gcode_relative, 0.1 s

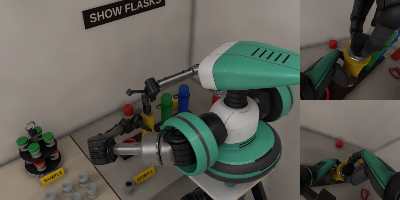R 499 15 213, 0 0 -100, 90 -44 0, 41, tips 15 17 125, 24 73 125, 6 74 126, -10 42 56, -22 42 51. L 499 15 95, -24 -68 -69, -94 33 0, 52, tips 15 -12 124, 24 -78 125, 6 -80 125, -10 -43 56, -22 -42 51. Base. Camera -445 666 1116, 65 -47 -60, -60 -80 -3

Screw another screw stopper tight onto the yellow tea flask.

T1 G91 G1 X-0.7 Y0.0 Z0.8 A0.2 B-0.4 C12.0 S55.5
T1 M100 (ring) 0.0 1.0 4.0
T1 M100 (little) 1.0 -1.0 4.0
T2 G91 G1 X0.0 Y0.0 Z0.0 A0.0 B0.0 C0.0 S37.3
